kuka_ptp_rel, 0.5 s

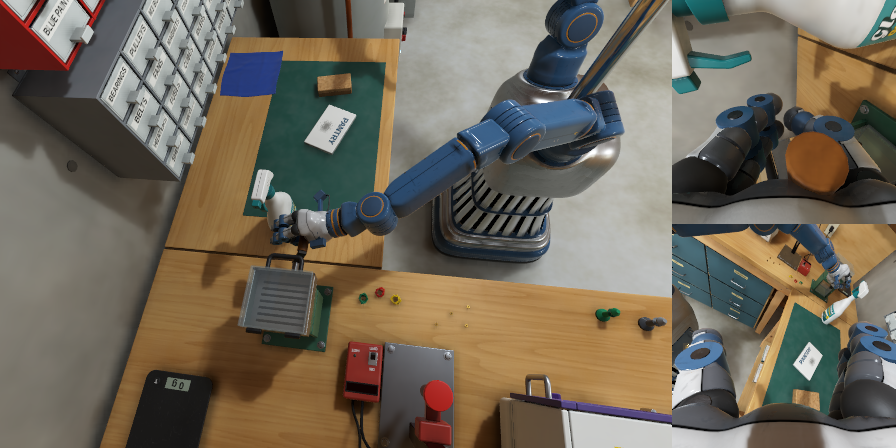R joints -7 14 -4 85 45 83 -31, 447 -52 1200, -3 89 -45, 89 23 40, 115, tips 0 -72 116, 15 70 117, -15 70 117. L joints 18 48 -30 47 84 26 -89, 732 555 1048, 94 17 -31, -31 1 -95, 0, tips 0 11 115, 15 -11 120, -16 -11 120. Torso joints 71. Camera 515 808 1762, 13 -37 -92, -99 -12 -9

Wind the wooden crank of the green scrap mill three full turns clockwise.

R: PTP_REL {A1 0.01, A2 0.16, A3 0.00, A4 -0.16, A5 0.00, A6 0.03, A7 0.03}
L: PTP_REL {A1 2.31, A2 5.91, A3 1.53, A4 -10.38, A5 1.47, A6 -1.00, A7 2.26}
L: GRIP(0.5)
L: SET_thumb({thumb_x 0.0, thumb_y 1.6, thumb_z 0.3})
